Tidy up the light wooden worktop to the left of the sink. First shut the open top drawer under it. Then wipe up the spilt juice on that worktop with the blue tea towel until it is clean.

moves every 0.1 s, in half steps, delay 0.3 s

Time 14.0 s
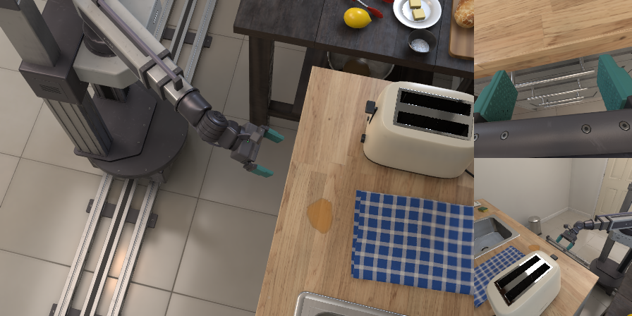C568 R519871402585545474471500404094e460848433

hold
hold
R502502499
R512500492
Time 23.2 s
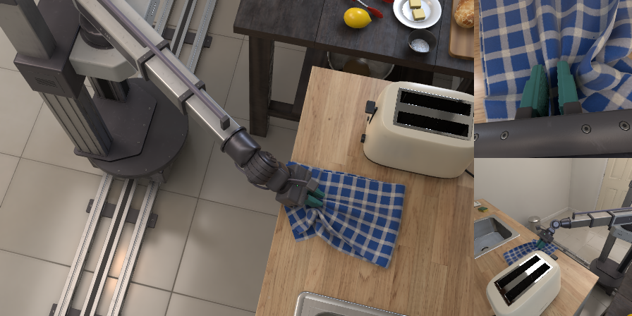C568 R542871370577560477471500404014e487842399

R542500438
R567500460
R578500488
R575500522
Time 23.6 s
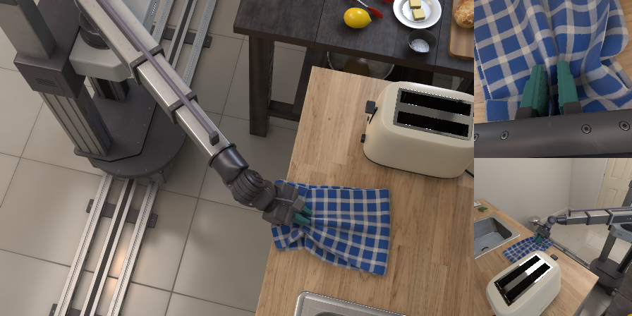C568 R540871356577560477472500404014e489842385

R559500550
R530498570
R503498578
R468500568
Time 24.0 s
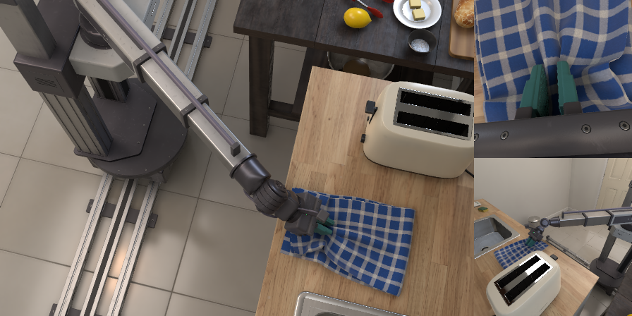C568 R554871355576560477471500404014e502842387

R441500548
R424502518
R424502489
R443502458
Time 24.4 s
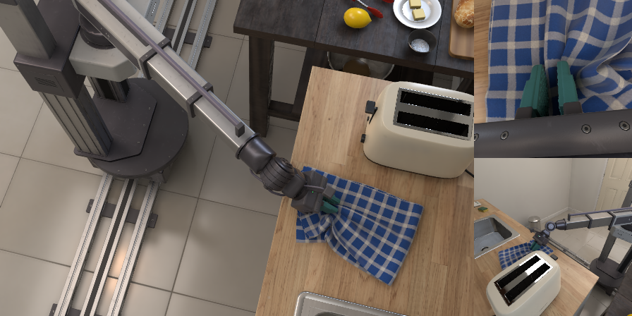C568 R552871369576560477471500404014e495841400

R467502434
R500502425
R531502430
R560502450
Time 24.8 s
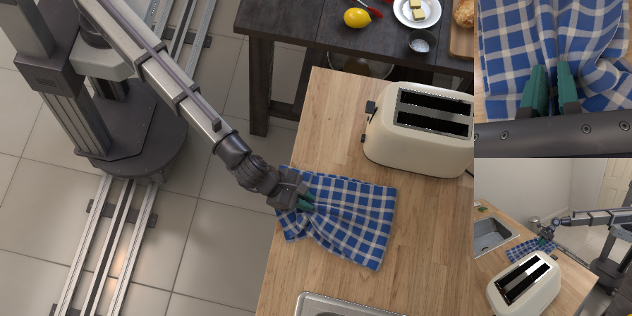C568 R538870365577560477471500404014e485841393

R578500468
R588498481
R593496483498500496500
R596492488497500495500
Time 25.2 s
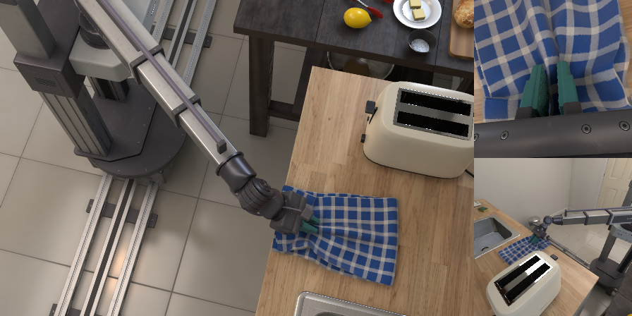C568 R546871352576560477472500404014e495841382

R594490489497500493500
R593492492
R591496491
R589500491
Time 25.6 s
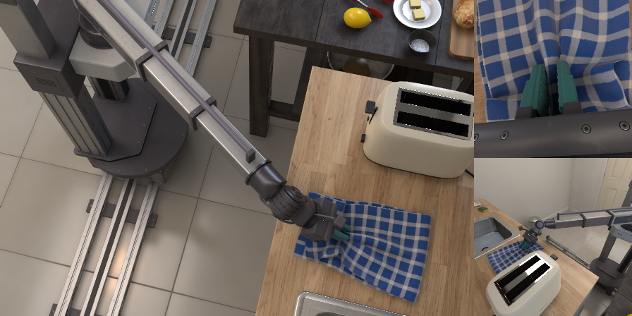C568 R566870348578558477472500404014e514841378

R584500491
R565502494500502500500
R545502497
R524500500500500500500
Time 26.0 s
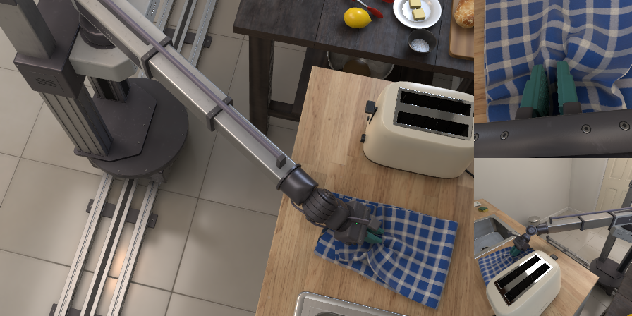C568 R586869346578557476472499404013e532841375

hold
hold
hold
R499500498500500500524
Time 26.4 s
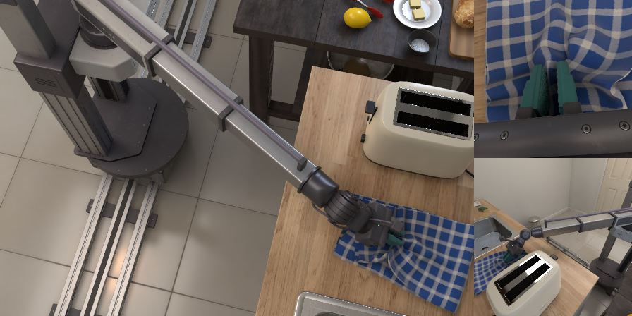C568 R594870346578557476471499404013e538842374

hold
R500500500
hold
hold
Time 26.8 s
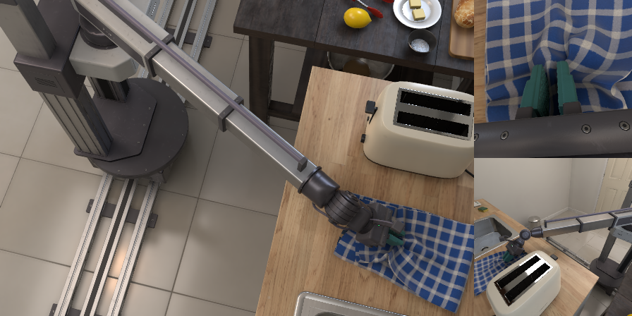C568 R594869345578557476471499404013e538842374

hold
hold
hold
R500498500500500500509
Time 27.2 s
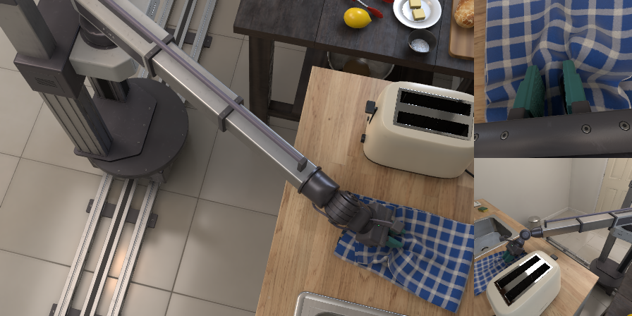C568 R594870345578557476471499404034e538842374

R498492501500500496500
R496482500497500488524
R490468502493500481500
R480460505493500475525
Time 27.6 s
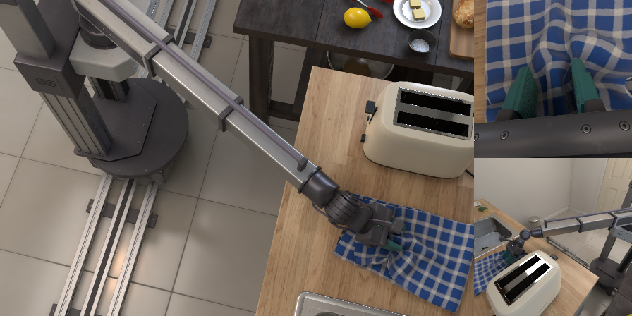C568 R594869346579557476471500404046e537842374

R451466514494500478500
R422480521496500486512
R406490526
R404498527499500498505
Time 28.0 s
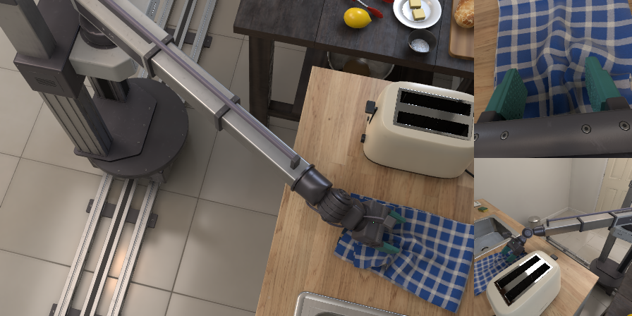C568 R591863346586544474471500404078e528841377

R404500527
R402502526500500500503
R401504529501498502500
R400506527
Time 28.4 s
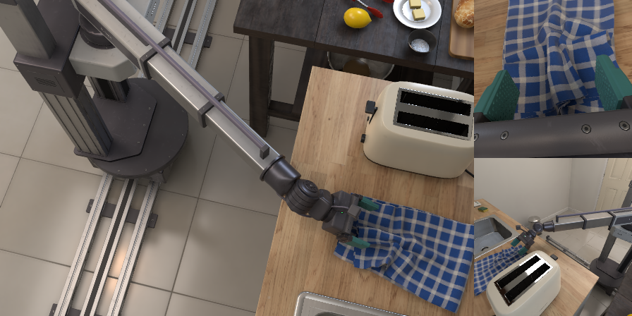C568 R570861352587540473471499404090e508841384

R402508526502500504500
R402512526503500507500
R403512528504500509500
R400512527502500508500
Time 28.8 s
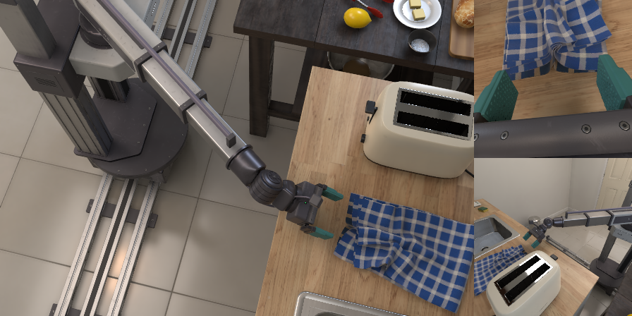C568 R549862358587541473471499404093e488842391

R400512527502500508500
R403514528504500509500
R404514525504500509500
R409512523502500508500
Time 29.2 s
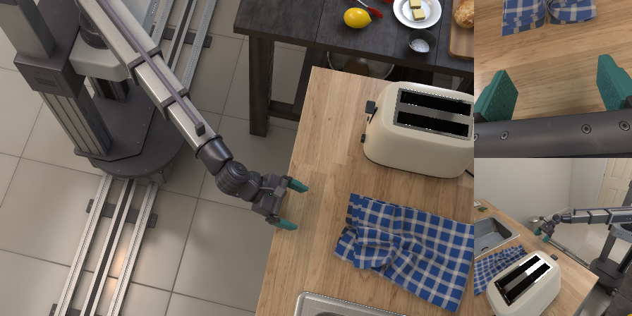C568 R527864364585546474471499404093e469842398

R432508519501500506500
R457506511
R480506505502500504500
R494504501
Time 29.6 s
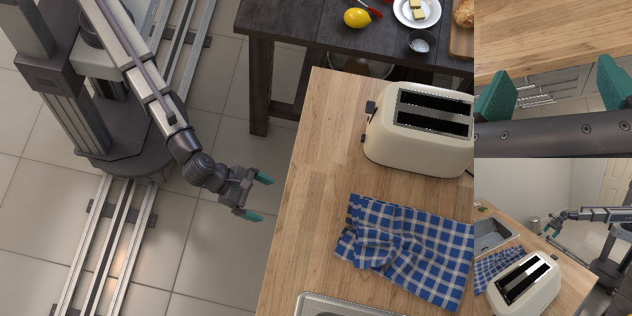C568 R507866370583550475471500404093e453842405

hold
R500500500
hold
hold
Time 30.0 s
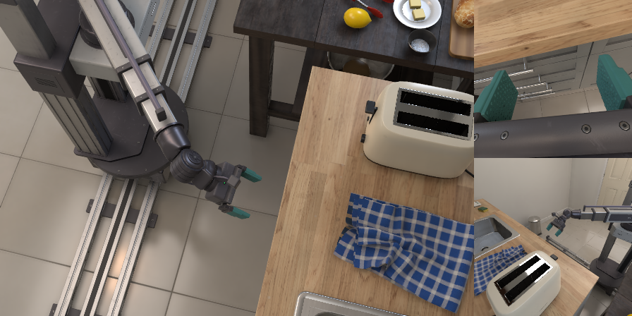C568 R503867371582552475471500404093e451842405

hold
hold
hold
hold
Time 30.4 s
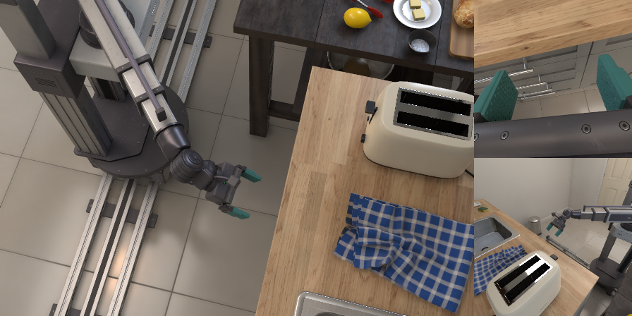C568 R503867371582552475471500404093e451842405

hold
hold
hold
hold
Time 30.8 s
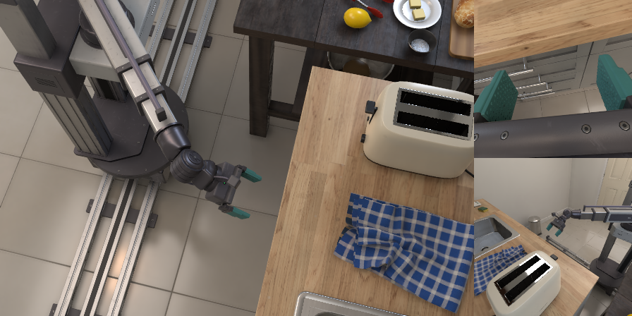C568 R503867371582552475471500404093e451842405

hold
hold
hold
hold
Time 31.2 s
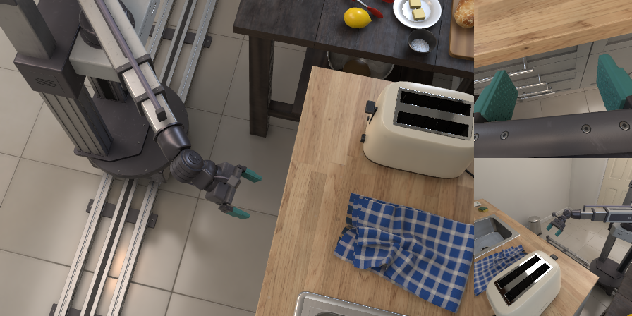C568 R503867371582552475471500404093e451842405

hold
hold
hold
hold
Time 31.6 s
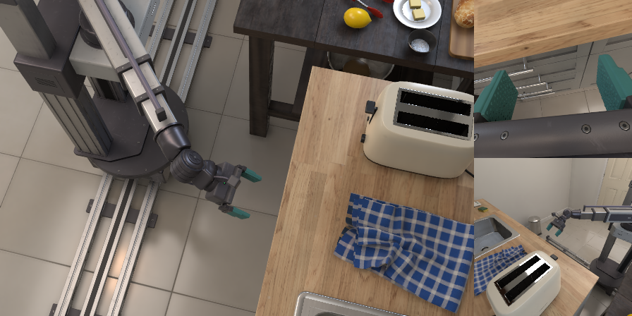C568 R503867371582552475471500404093e451842405

done
